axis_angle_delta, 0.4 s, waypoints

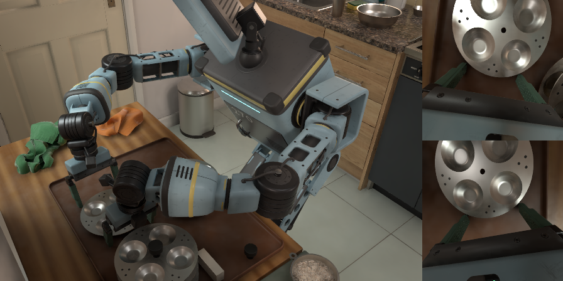R 633 -82 20, 0 25 -97, 100 1 0, 110. L 633 88 18, 0 -26 -97, -100 0 0, 110. Base. Camera 911 746 796, -52 -62 -59, -77 64 0

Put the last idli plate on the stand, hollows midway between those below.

right position: 0.0 0.0 0.0; gripper: 8.1
left position: 0.0 0.0 -0.1; gripper: 8.2
base: 0.0 0.0 0.0
